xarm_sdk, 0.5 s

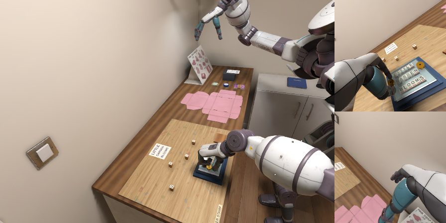R 619 -311 1375, 0 0 -100, 100 0 0, 119, tips 21 -14 152, 30 130 154, 6 130 155. L 602 336 938, 0 0 -100, -97 26 0, 14, tips 21 -34 153, 24 -82 155, 9 -55 88. Base. Camera 642 915 1644, 19 -81 -56, -98 -18 -8
right.set_servo_cartesian([619.5, -311.0, 1375.3, 179.8, 0.0, 90.0])
right.set_gripper_position(850)
right.move_thumb(21.3, -13.6, 151.9)
right.move_index(30.0, 129.6, 153.6)
right.move_middle(5.7, 130.2, 154.5)
left.set_servo_cartesian([602.4, 335.8, 937.9, -179.9, 0.1, -104.9])
left.set_gripper_position(100)
left.move_thumb(21.0, -33.8, 153.0)
left.move_index(24.2, -81.5, 154.8)
left.move_middle(8.7, -55.0, 87.6)
base.move(0.0, 0.0, 0.0)

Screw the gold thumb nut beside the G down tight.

right.set_servo_cartesian([619.7, -310.9, 1375.2, 179.8, 0.0, 90.0])
left.set_servo_cartesian([602.5, 335.9, 937.8, -179.9, 0.1, -104.9])
left.set_gripper_position(0)
left.move_thumb(20.0, -46.8, 150.5)
left.move_index(25.4, -68.9, 152.4)
left.move_middle(8.7, -55.1, 87.4)
base.move(-0.1, 0.1, 0.0)
